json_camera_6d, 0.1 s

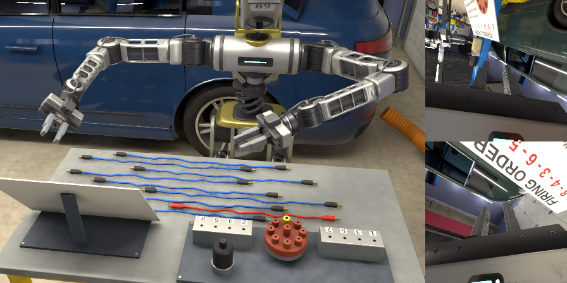R -431 -17 1135, -3 65 -76, 70 55 45, 28. L 75 5 1122, -91 37 -19, 38 58 -72, 28. Base. Camera 970, 0 -82 -57
{"right": {"position": [-0.431, -0.017, 1.135], "rotation": [-0.713, 0.518, 0.473, 0.701, 0.553, 0.451], "gripper": 0.028}, "left": {"position": [0.075, 0.005, 1.122], "rotation": [0.161, 0.727, 0.668, 0.383, 0.578, -0.721], "gripper": 0.028}, "base": [0.000, 0.000, 0.000]}

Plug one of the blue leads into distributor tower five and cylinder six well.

{"right": {"position": [-0.477, -0.011, 1.161], "rotation": [-0.580, 0.536, 0.613, 0.781, 0.580, 0.232], "gripper": 0.028}, "left": {"position": [0.071, 0.007, 1.111], "rotation": [0.057, 0.655, 0.754, 0.525, 0.622, -0.581], "gripper": 0.028}, "base": [0.000, 0.000, 0.000]}
